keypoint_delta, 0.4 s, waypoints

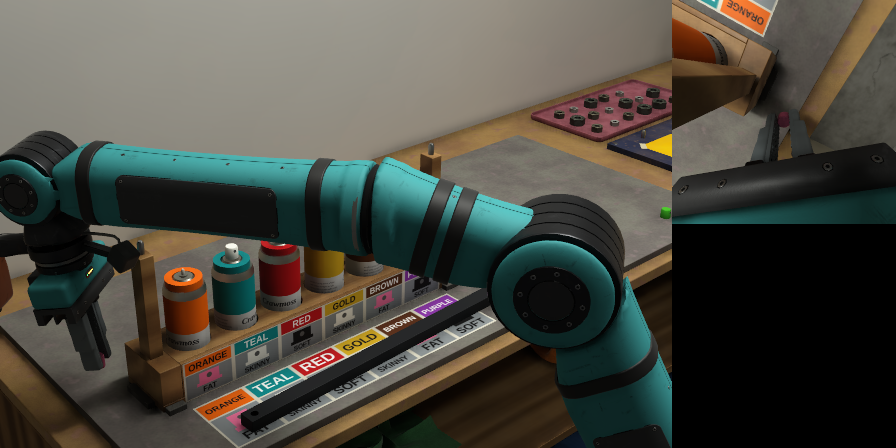R -284 655 988, 17 99 -3, -19 0 -98, 14. Base. Camera 738, 0 44 90, 100 1 0

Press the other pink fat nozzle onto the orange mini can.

R531348509478503491484503519 B500500500
